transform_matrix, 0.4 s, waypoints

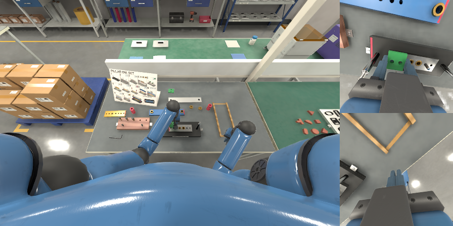R 317 -382 98, 1 0 -100, -57 -82 0, 5. L 447 -18 91, 0 0 -100, 1 -100 0, 47. Base. Head 0 60. Camera 97 0 848, 50 0 -87, 0 -100 0
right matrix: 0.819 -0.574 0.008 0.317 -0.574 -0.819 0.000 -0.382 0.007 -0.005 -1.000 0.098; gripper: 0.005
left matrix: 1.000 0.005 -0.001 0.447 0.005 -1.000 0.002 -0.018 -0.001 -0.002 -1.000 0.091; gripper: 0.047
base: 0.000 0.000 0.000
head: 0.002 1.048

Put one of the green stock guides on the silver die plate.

right gripper: 0.007
left matrix: 1.000 0.005 -0.002 0.429 0.005 -1.000 0.002 -0.018 -0.002 -0.002 -1.000 0.085; gripper: 0.037
head: 0.011 1.047
